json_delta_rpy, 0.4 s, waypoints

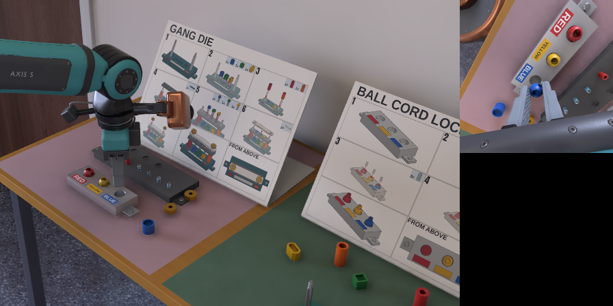R 501 -176 64, 0 0 -100, 84 54 0, 19. Camera -413 -825 837, 77 35 -54, 43 -90 3

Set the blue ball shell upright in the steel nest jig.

{"arm": {"position": {"x": -1.8, "y": -0.4, "z": -7.5}, "rotation": {"roll": 0.1, "pitch": 0.0, "yaw": -0.9}, "grip": 0.00}}
